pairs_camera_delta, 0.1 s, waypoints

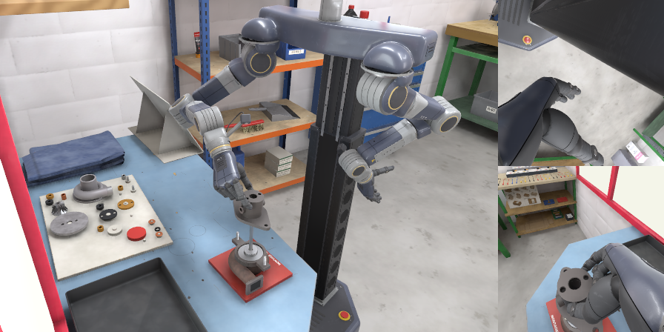R 4 84 1067, 56 75 36, -13 51 -85, 33, tips 12 13 124, 14 77 125, 6 45 63, -10 43 56, -22 42 51. L 466 51 1410, 89 -7 45, 26 -73 -63, 96, tips 15 12 123, 21 -106 124, 4 -106 125, -13 -107 122, -28 -104 102. Base. Camera 869, 3 -86 -50

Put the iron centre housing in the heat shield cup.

R: position x=-2 y=+31 z=+18 rotation rx=+0.1 ry=+0.0 rz=+0.0 grip=-15 thumb thumb_x=+9 thumb_y=+41 thumb_z=-12 index index_x=+7 index_y=-39 index_z=-14 middle middle_x=+0 middle_y=+0 middle_z=+0 ring ring_x=+0 ring_y=+0 ring_z=+0 little little_x=+0 little_y=+0 little_z=+0 | L: position x=+0 y=+0 z=+0 rotation rx=-0.3 ry=+0.1 rz=+0.2 | base forward=+0 left=+0 turn_left=+0.0
